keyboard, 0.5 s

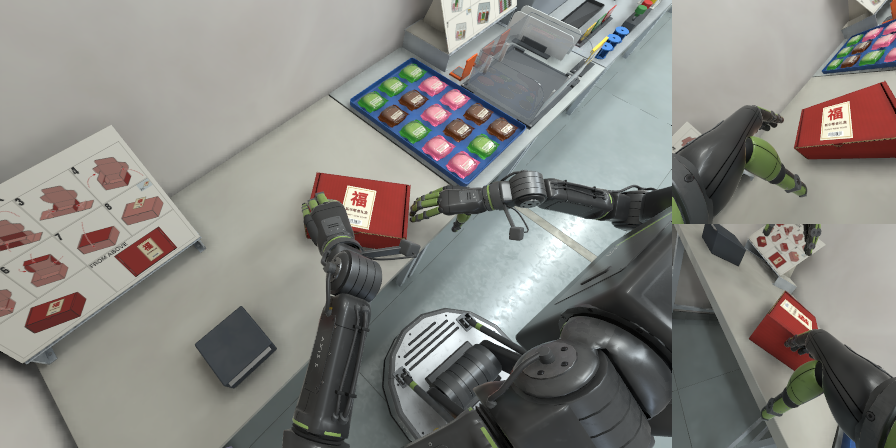R 254 765 428, -29 96 4, -95 -29 12, 96, tips 15 -12 123, 21 106 124, 3 107 125, -12 107 122, -27 102 104. L -4 620 331, -9 95 30, 27 32 -91, 96, tips 15 13 123, 21 -105 124, 4 -106 125, -13 -106 122, -29 -104 102. Base. Camera 1597, 0 87 48, 100 0 0

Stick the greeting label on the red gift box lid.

R> d40 r46 w51 e13 l1 middle 1 0 0 L> d1
